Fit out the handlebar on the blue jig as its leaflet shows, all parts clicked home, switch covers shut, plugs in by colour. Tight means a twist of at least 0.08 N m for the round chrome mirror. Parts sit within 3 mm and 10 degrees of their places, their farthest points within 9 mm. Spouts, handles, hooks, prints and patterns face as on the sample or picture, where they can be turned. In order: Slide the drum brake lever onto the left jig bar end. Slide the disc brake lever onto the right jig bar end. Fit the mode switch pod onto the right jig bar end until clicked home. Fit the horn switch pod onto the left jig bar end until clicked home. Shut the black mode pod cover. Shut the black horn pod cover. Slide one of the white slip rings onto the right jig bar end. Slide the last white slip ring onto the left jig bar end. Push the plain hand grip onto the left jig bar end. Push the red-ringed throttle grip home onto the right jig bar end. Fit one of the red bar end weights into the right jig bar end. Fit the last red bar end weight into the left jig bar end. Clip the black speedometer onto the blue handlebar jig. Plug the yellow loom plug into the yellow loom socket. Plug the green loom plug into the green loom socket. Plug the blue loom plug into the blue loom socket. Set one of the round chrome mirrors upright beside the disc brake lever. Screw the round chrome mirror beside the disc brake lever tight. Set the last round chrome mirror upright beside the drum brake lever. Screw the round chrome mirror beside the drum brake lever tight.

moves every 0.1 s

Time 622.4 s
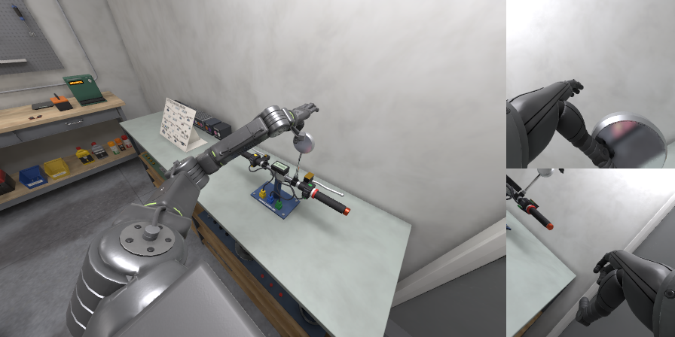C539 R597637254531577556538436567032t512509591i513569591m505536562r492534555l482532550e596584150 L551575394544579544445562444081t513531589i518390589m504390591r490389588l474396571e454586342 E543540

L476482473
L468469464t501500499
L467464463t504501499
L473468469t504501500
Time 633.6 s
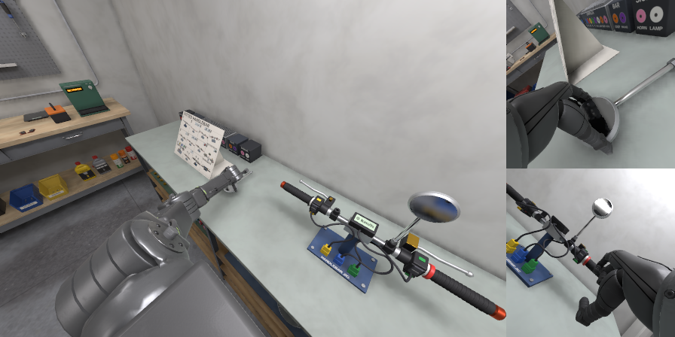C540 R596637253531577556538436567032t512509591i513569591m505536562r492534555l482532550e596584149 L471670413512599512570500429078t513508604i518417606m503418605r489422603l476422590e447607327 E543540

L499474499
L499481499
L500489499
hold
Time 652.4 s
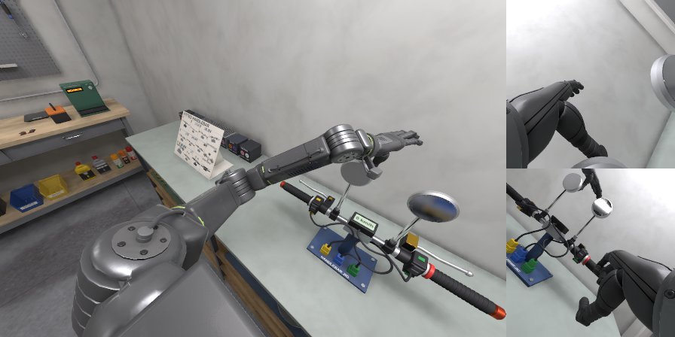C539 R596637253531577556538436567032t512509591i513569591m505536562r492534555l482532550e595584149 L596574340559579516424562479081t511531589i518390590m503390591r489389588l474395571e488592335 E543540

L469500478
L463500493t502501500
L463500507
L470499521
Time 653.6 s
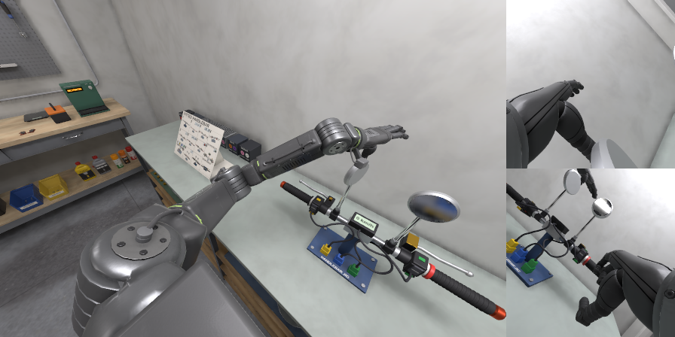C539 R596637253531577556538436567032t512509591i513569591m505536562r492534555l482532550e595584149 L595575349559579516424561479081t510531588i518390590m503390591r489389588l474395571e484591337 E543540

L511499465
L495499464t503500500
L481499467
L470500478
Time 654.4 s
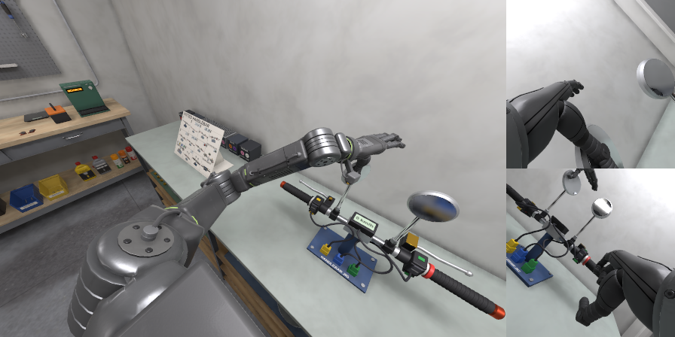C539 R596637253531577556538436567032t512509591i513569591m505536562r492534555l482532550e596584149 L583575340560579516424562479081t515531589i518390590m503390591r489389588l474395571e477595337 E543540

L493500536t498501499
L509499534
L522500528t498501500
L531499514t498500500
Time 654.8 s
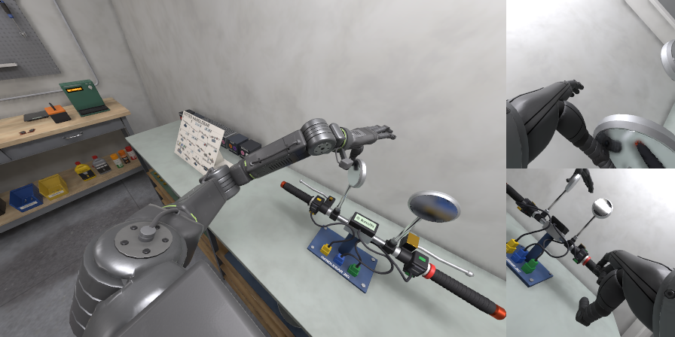C539 R596637253532577556538436567032t512509591i513569591m505536562r492534555l482532550e596584149 L587575351559579516424561479081t513532589i518390590m503390591r489389588l474395571e477592338 E543540

L535499501
L532499485
L524499473
L510499465
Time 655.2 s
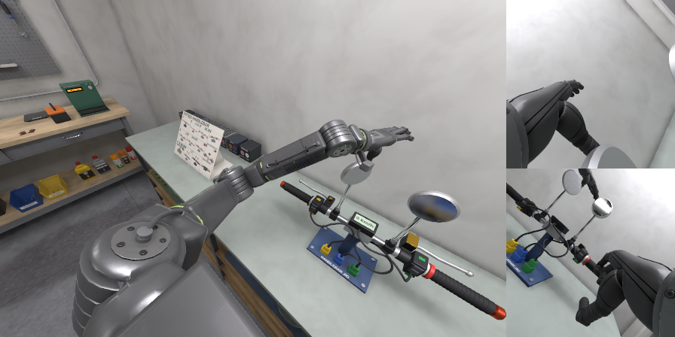C539 R596637253531577556538436567032t512509591i513569591m505536562r492534555l482532550e595584149 L597575346559579516424561479081t511531589i518390590m503390591r489389588l474395571e486591336 E543540

L496499463
L481500468
L471500477t502501500
L464500492
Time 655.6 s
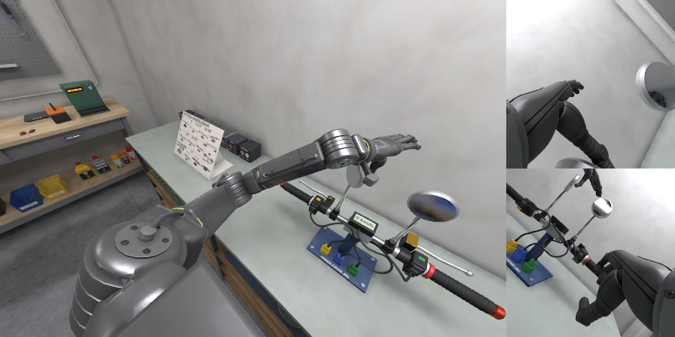C539 R596637253531577556538436567032t512509591i513569591m505536562r492534555l482532550e595584149 L591575336560579516424562479081t512531590i518390590m503390591r489389588l474395571e485595335 E543540

L463500505
L471500516t499501499
L482499521
L491499518t498500499
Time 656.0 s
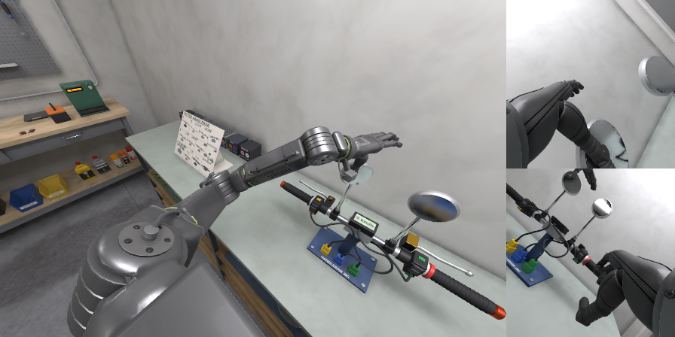C539 R596637253531577556538436567032t512509591i513569591m505536562r492534555l482532550e596584149 L583575341560579516424562479081t513532589i518390590m503390591r489389588l474395571e476595337 E543540

Lt498500499
Lt497500499
Lt497500499
Lt496499499
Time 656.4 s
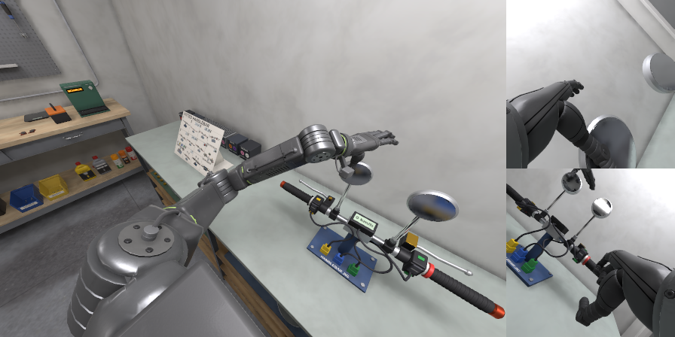C539 R596637253531577556538436567032t512509591i513569591m505536562r492534555l482532550e596584150 L582575343559579516424562479081t515532588i518390590m503390591r489389588l474395571e475595338 E543540

hold
L499500503
L499500504
L499500506
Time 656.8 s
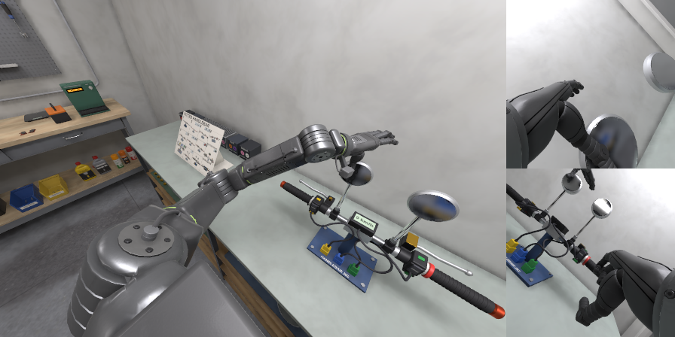C539 R596637253531577556538436567032t512509591i513569591m505536562r492534555l482532550e596584150 L583575343559579516424562479081t514531588i518390590m503390591r489389588l474395571e475595338 E543540

L499500508
L500500509t497500500
L500500510
L500500510
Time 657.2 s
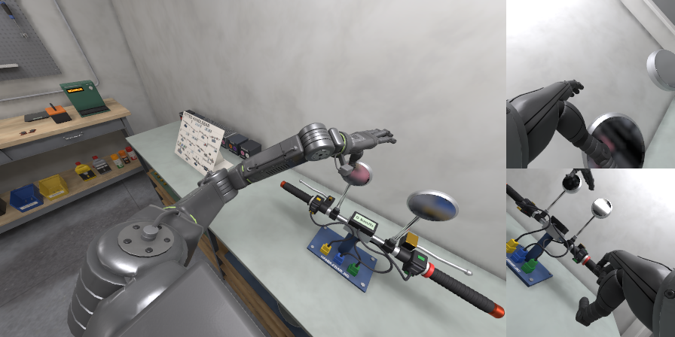C539 R596637254531577556538436567032t512509591i513569591m505536562r492534555l482532550e596584150 L583575345559579517424562478081t518532588i518390590m503390591r489389588l474395571e475594338 E543540

L498500501500500500500t493499501
Lt491499501
L499501500500501500500t490499501
L499500501t491499501
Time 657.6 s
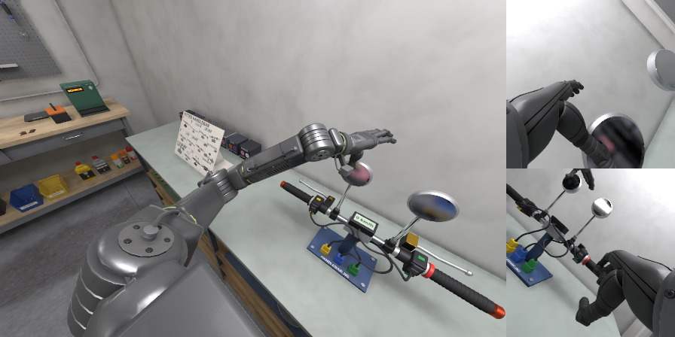C539 R596637253531577556538436567032t512509591i513569591m505536562r492534555l482532550e596584150 L583575345559579517424562478081t515532589i518390590m503390591r489389588l474395571e475594338 E543540

Lt491499501
hold
Lt491498500
L500500503501502500500
L500500503501503500500
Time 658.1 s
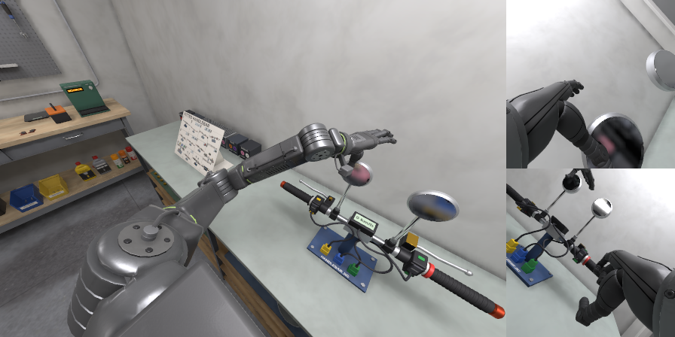C539 R596637254531577556538436567032t512509591i513569591m505536562r492534555l482532550e596584150 L583575345559579517424562479081t512531589i518390590m503390591r489389588l474395571e475594338 E543540

L501500504t493499499
Lt493499499
L500500505
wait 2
L499500503
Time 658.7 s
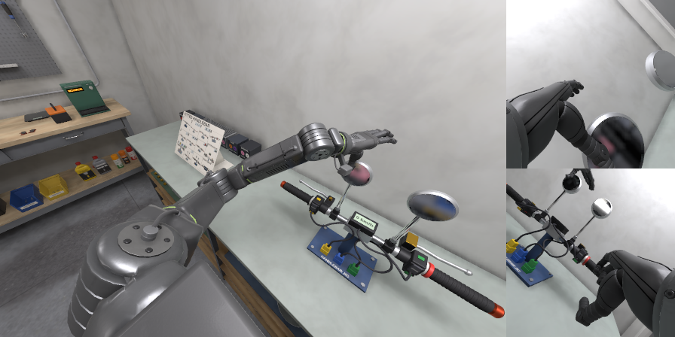C539 R596637254531577556538436567032t512509591i513569591m505536562r492534555l482532550e596584150 L583575345559579516424562480081t514532588i518390590m503390591r489389588l474395571e475594339 E543540

L493498494t491498501
L485494482t491498501
L472488468t493499501
L461482457t502500500
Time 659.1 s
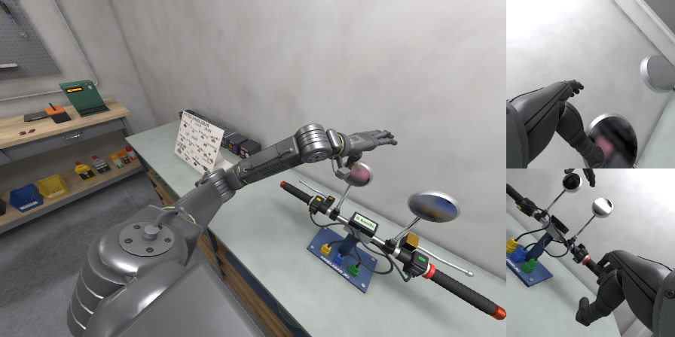C540 R596637253531577556538436567032t512509591i513569591m505536562r492534555l482532550e595584149 L579574340560579516424562480081t505530589i518390590m503390591r489389588l474395571e472594337 E543540

L454478450t507501500
L452477450
L458480457t504501500e481483508
L467485466e480474511
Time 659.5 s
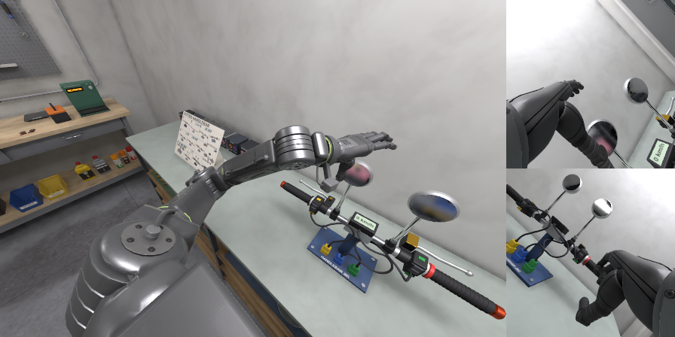C539 R596637253531577556538436567032t512509591i513569591m505536562r492534555l482532550e596584150 L564566325560578516424562481081t512531589i518390590m503390591r489389588l474395571e466593339 E543540

L479491479e485476509
hold
hold
hold
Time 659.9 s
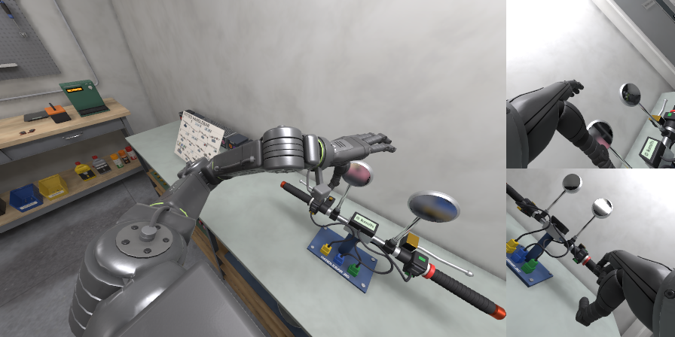C539 R596637253531577556538436567032t512509591i513569591m505536562r492534555l482532550e596584149 L559564320560579516424562481081t512531589i518390590m503390591r489389588l474395571e462587341 E543540

hold
hold
hold
hold
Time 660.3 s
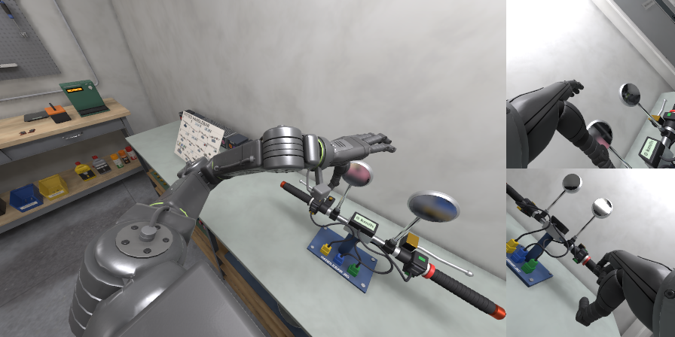C539 R596637253531577556538436567032t512509591i513569591m505536562r492534555l482532550e596584149 L559564319560579516424562481081t512531589i518390590m503390591r489389588l474395571e462587341 E543540

hold
hold
hold
hold
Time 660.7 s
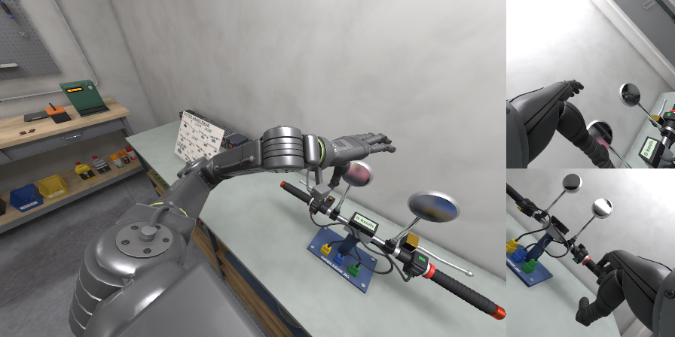C539 R596637253531577556538436567032t512509591i513569591m505536562r492534555l482532550e596584149 L559564319560579516424562481081t512531589i518390590m503390591r489389588l474395571e462587341 E543540

done
